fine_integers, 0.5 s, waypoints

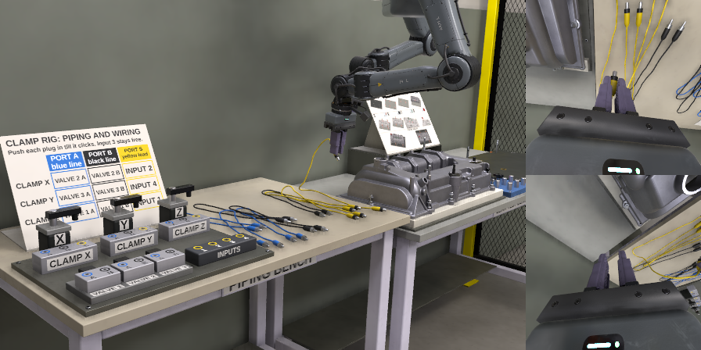R 184 -173 224, 22 7 -97, -31 95 0, 20. L 225 87 176, 7 -11 -99, 72 70 -3, 12. Base. Camera 317 2052 537, 7 -97 -22, -100 -8 2
18414,-17329,22391,-4566,28777,484,2039,22531,8714,17613,11745,27931,-1187,1194,0,0,0

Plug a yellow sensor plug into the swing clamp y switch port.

18401,-17359,22395,-4568,28780,477,2039,24318,6938,19347,12281,26450,-1465,0,14,14,0
